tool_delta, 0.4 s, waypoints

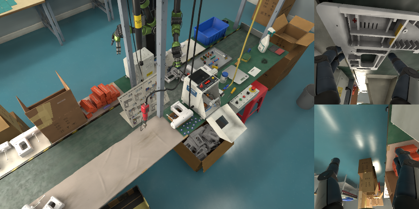R -391 1258 1547, -26 95 -17, 53 0 -85, 126, tips 0 -75 146, 12 74 147, -12 74 147. L 150 1481 1426, -31 92 -25, 64 0 -77, 103, tips 0 61 145, 12 -60 146, -12 -60 146. Base. Camera 2251, 0 81 58, 100 0 0

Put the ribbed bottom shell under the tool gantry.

R500500500500500500500t500500500i500500500m500500500 L500500501500500500487t500490501i500507501m500508501 B500500500
